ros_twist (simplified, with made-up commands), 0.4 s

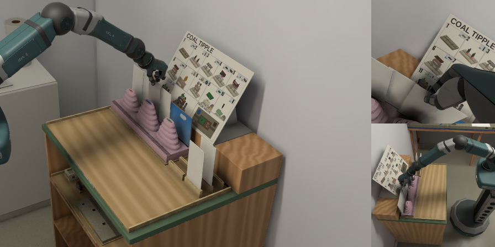R 758 264 214, 4 22 -98, 100 7 5, 0, tips 17 40 124, 17 52 125, 6 45 63. Camera -8 -1338 1161, 42 73 -54, 89 -46 7

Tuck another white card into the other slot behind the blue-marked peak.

twist: {linear: {x: -0.003, y: 0.015, z: -0.029}, angular: {x: -0.11, y: -0.01, z: 0.12}}
gripper: {position: 0.000}
thumb: {thumb_x: 0.000, thumb_y: 0.000, thumb_z: 0.000}
index: {index_x: 0.000, index_y: 0.000, index_z: 0.000}
middle: {middle_x: 0.000, middle_y: 0.000, middle_z: 0.000}
